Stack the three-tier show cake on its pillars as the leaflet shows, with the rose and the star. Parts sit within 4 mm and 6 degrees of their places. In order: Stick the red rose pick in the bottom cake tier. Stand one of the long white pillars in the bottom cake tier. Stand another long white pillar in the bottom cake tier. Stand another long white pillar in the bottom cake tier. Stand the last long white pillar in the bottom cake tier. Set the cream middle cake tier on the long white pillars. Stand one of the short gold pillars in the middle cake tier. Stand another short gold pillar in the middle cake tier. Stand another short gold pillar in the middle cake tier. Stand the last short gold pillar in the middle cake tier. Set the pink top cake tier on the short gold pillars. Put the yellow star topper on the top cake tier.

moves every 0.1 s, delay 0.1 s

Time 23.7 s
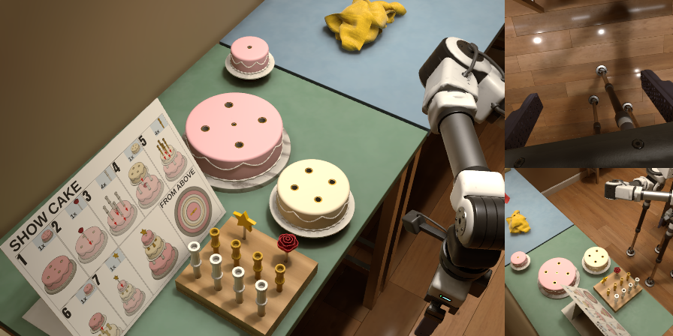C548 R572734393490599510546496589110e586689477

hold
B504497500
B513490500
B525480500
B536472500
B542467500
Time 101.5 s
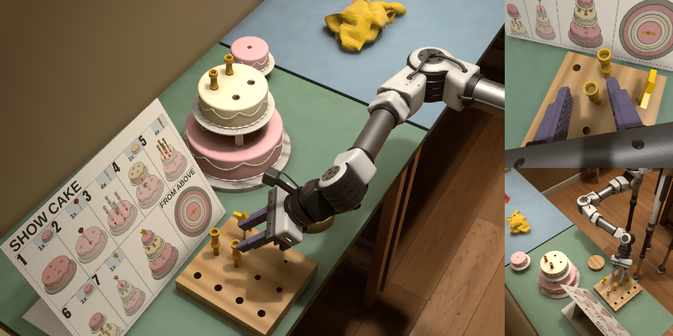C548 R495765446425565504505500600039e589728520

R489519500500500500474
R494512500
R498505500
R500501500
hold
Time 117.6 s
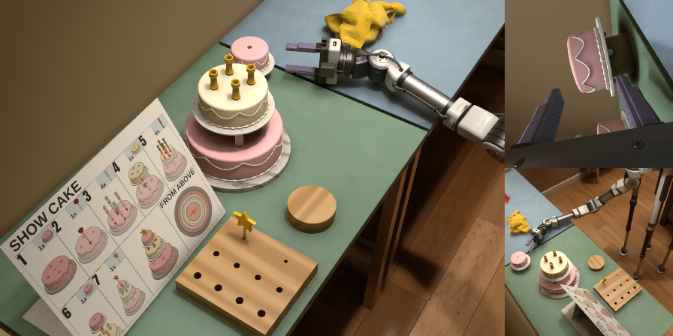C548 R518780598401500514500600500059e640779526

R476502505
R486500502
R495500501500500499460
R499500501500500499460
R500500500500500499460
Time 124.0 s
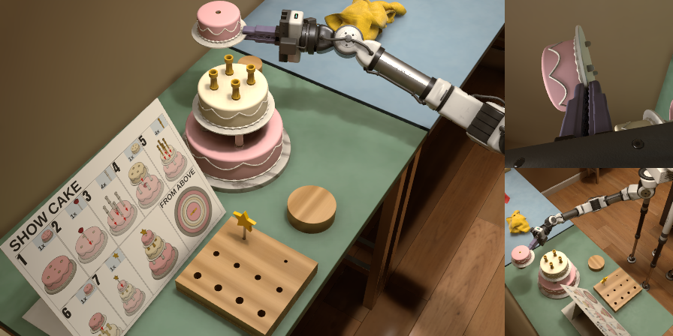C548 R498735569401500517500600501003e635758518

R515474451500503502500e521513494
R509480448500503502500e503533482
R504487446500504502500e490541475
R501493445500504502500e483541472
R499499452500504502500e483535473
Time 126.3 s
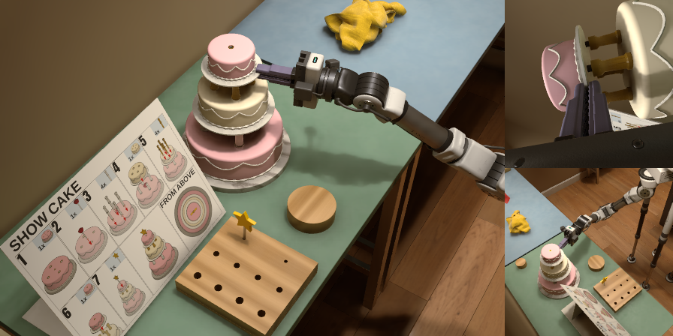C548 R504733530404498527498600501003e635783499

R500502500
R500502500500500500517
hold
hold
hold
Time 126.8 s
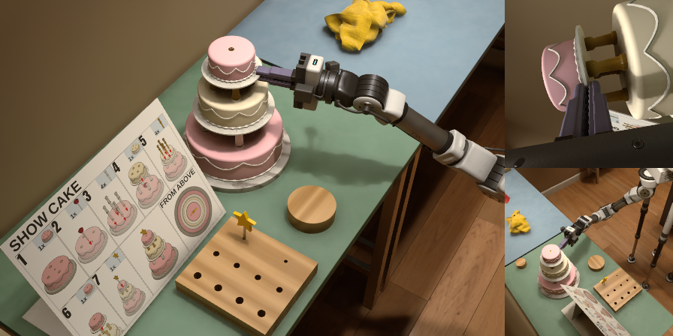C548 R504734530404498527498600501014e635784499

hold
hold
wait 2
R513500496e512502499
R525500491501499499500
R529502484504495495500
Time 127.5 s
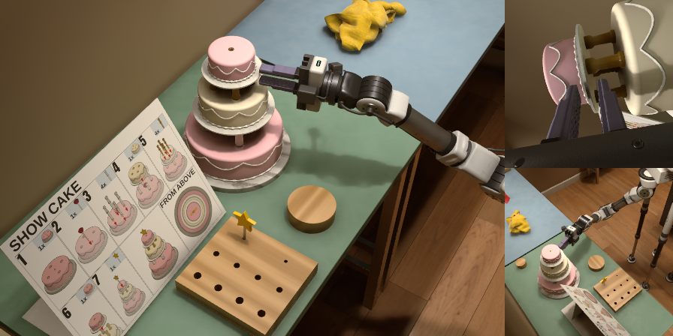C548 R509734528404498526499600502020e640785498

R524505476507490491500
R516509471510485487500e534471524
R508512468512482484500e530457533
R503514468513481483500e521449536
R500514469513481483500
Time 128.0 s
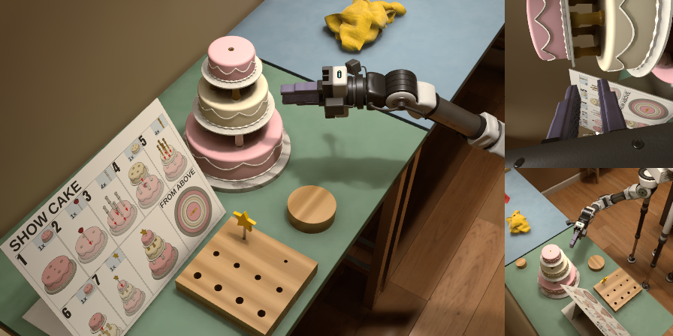C548 R516738515401515506516597520020e653775506

R497513471514480483500
R496512472515479485540
R495512472515478488540
R495512474515478491540
R494510475516477494540
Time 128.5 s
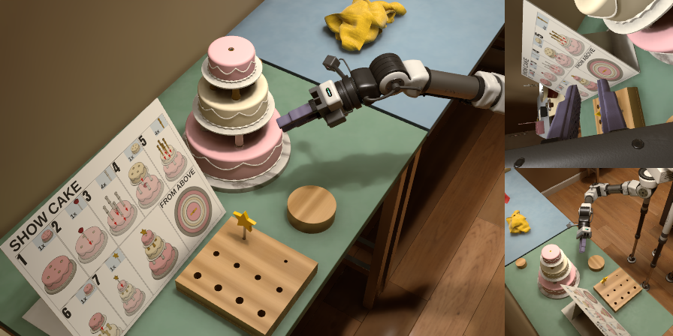C548 R514745498413544476525579556020e651748521

R494509476517477496540
R493509478517477499540
R493509480517477501500
R492508482517477504500
R492507483516477505500
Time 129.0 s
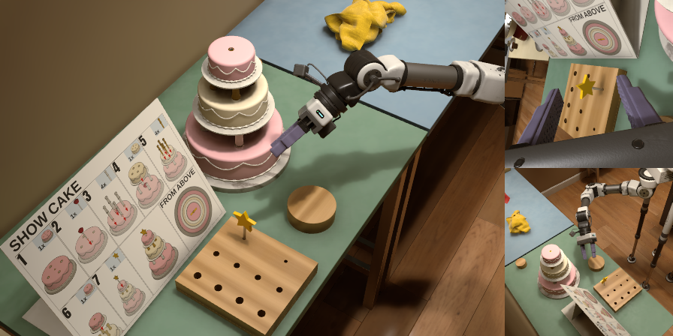C548 R511749488427555460500559581062e642743524

R492508484515477506500
R492507485515476507500
R492507486514476509500
R492507487513476509500
R491508486513476509500
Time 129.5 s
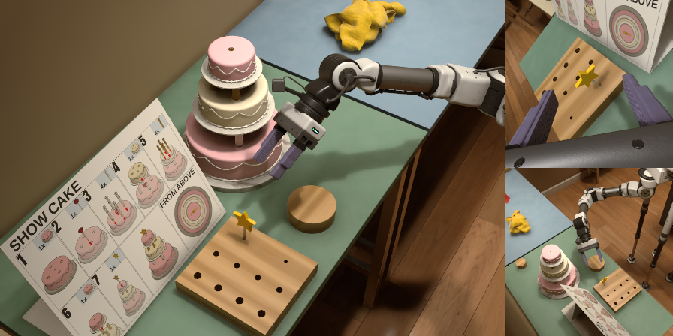C548 R507753479440559446457533584072e630744523

R491509485514476509500
R490511483513477509500
R488513482512478509500
R487515481510482507500
R488516481508487505500
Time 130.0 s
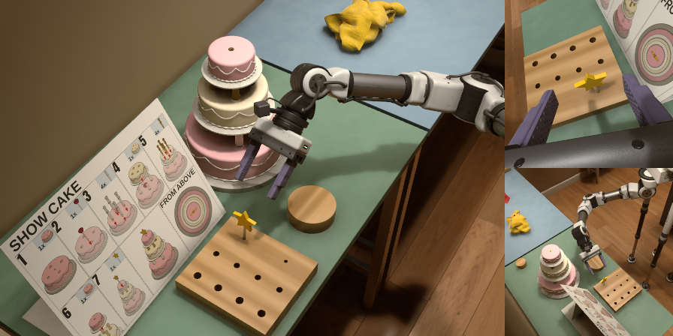C548 R501760470456564437421504561072e614745519

R492511487504493503500
R496506494
hold
hold
hold
R497510496501500500496
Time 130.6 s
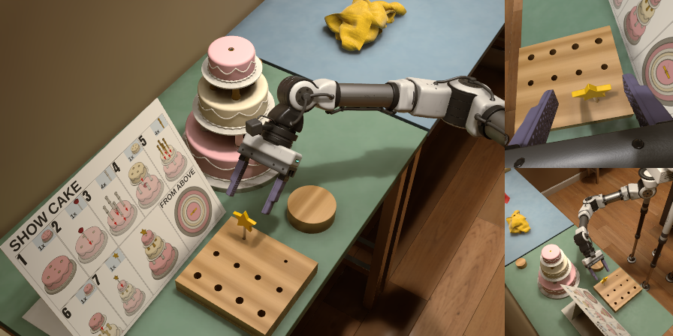C548 R498763466458565437417500556072e610745517

R495520491
R494524489
R495521491
R497513494
R499505498500500500496
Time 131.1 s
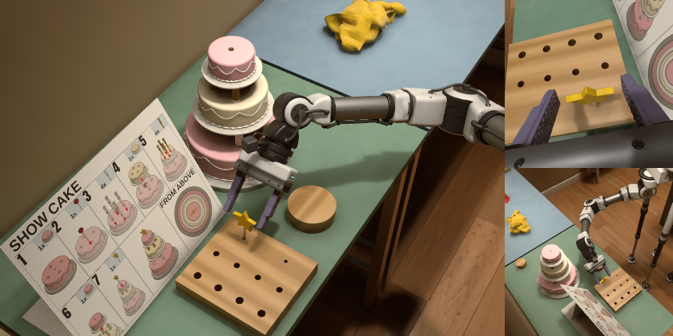C548 R496772462458566437417500556068e609750515

hold
R500500500500500500496
hold
R500500500500500500496
hold
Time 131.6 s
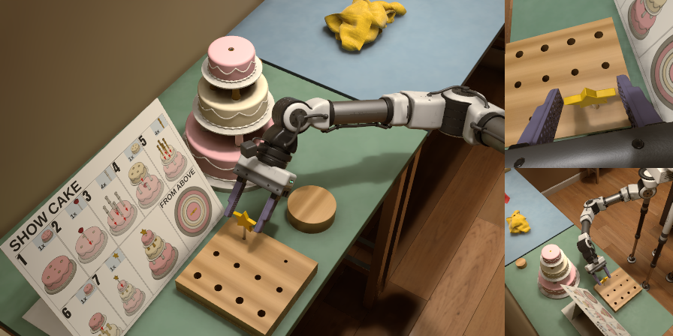C548 R496773462458566437417500556056e609750515

R500500500500500500496
hold
R500500500500500500496
hold
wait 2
R500488501
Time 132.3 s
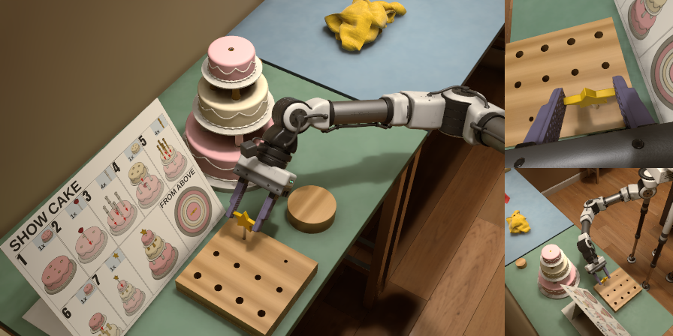C548 R496773462458566437417500556052e608750515

R501476502
R500470504500502500500
R499469508500506500500
R496462518500514499500e506481508
R494453528500521499500
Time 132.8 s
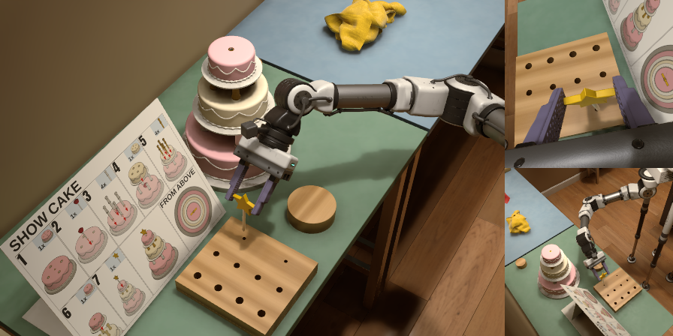C548 R495757466452566442423500564052e609742518

R494446534500525499500
R494443537500527500500
R494442538500527500500
R494442538500528499500
R494443539500528499500
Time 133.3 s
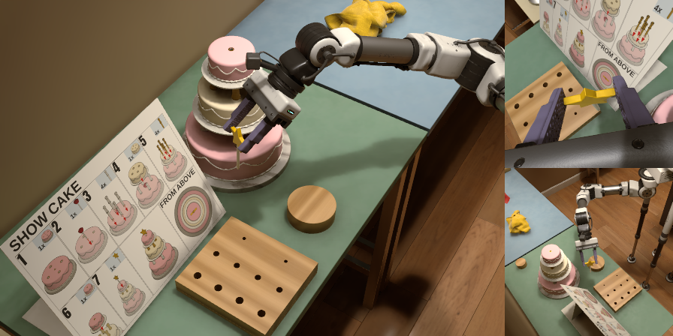C548 R492727485432567471461501592052e615720523

R495444540500529499500
R496447542500529499500
R496451543500529499500
R496457546500528499500
R497463549501528499500
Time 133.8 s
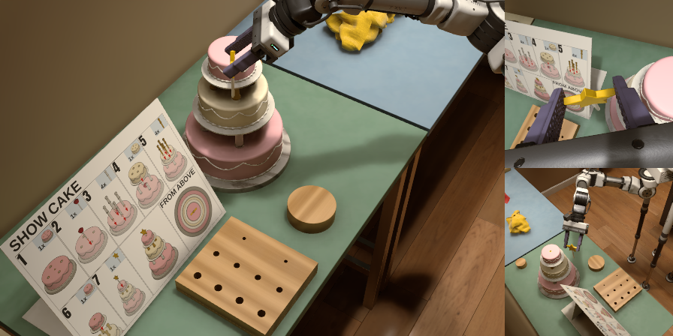C548 R490702504427568504507502600052e615699521

R498474552501528499500
R499485553501527499500
R499499548500523499500
R499507538500517500500
R500509523501510500500
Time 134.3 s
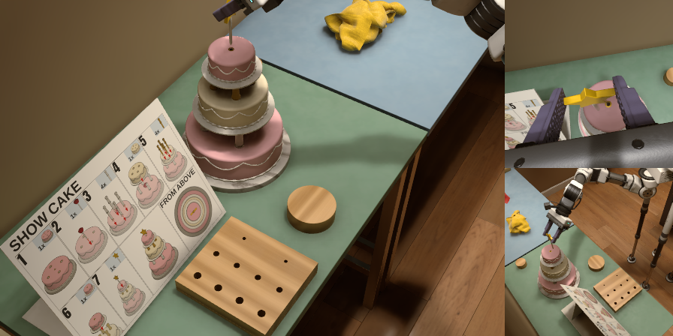C548 R489694532438569537553502585052e610685515

R500506508
R500503501
hold
hold
hold
R500505498500500499500
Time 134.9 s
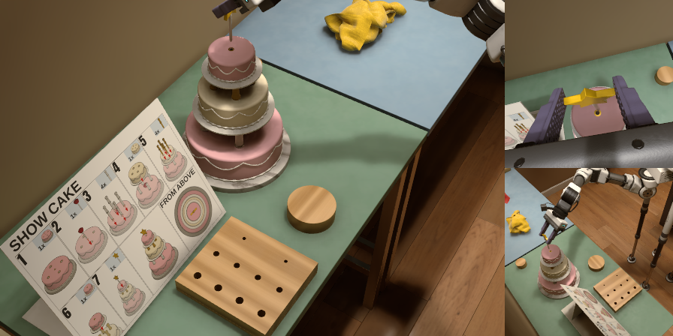C548 R489695534439569540556501583052e610685515

R500510497
R499515497500500499500
R500516499
R500518500
R500520500
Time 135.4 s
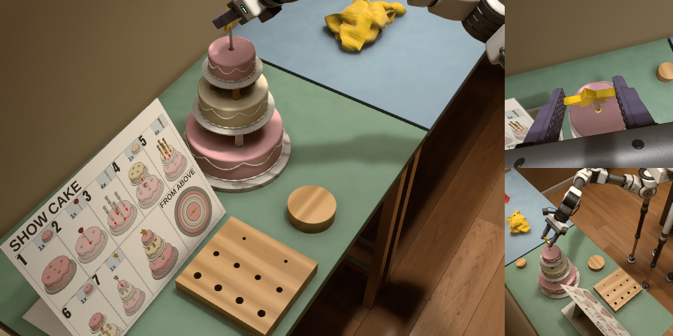C548 R489703533440569540556500583052e610688516

R500522499e502513505
R500520500
R500514500
R501506500500500500517
R501502500
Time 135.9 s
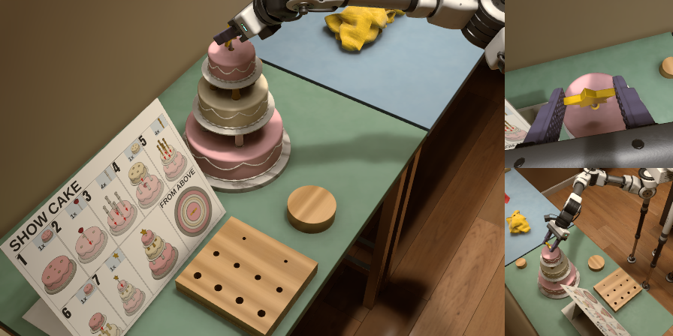C548 R488711533440569540556500583052e611693518

R500501500
hold
hold
hold
hold
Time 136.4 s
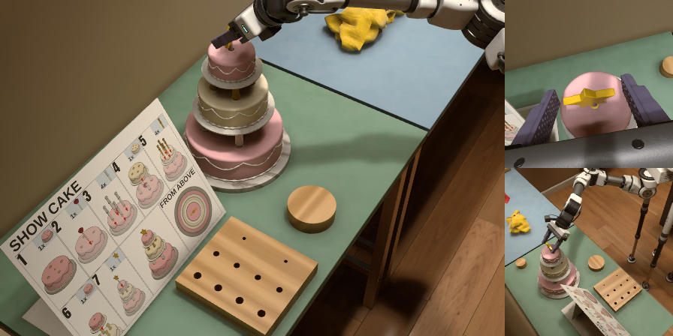C548 R488711533440569540556500583069e611693518

hold
hold
R503489498
R508478495500500500510
R520469487
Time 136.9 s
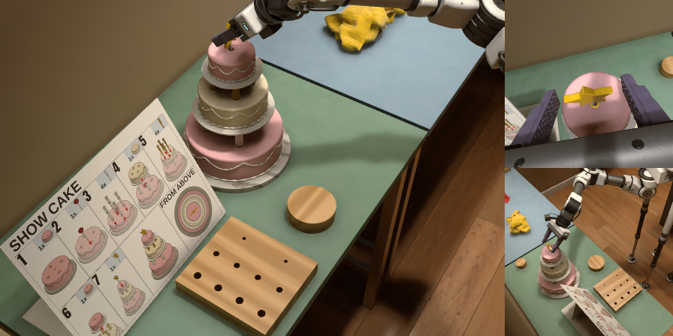C548 R489708533440569540556500583069e611692518

R531467479
R536470475
R535475475e521498505
R528482481e514505505
R519489488
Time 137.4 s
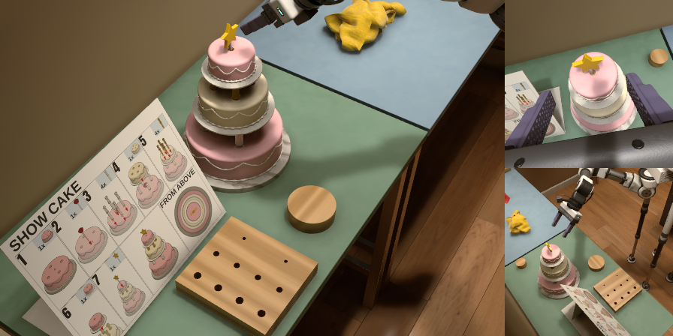C548 R506693521440569540556500583079e622685518

R509494494
hold
hold
R500501500
hold
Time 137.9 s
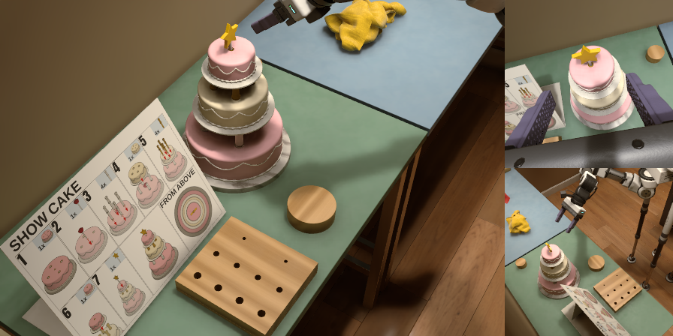C548 R509691519440569540556500583079e625685519

hold
hold
hold
hold
hold
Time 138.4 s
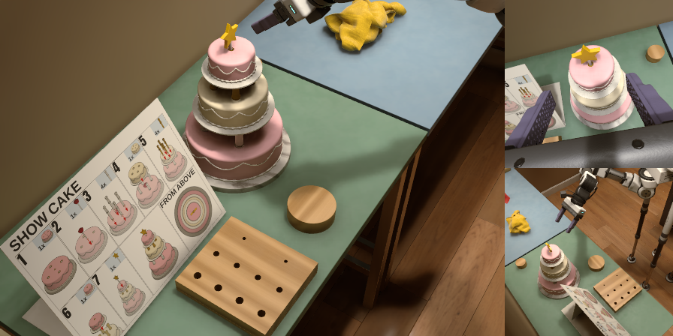C548 R509691519440569540556500583079e625685519

hold
hold
hold
hold
hold
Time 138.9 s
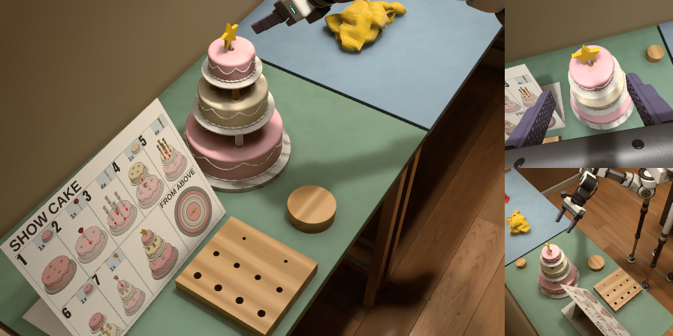C548 R509691519440569540556500583079e625685519

done
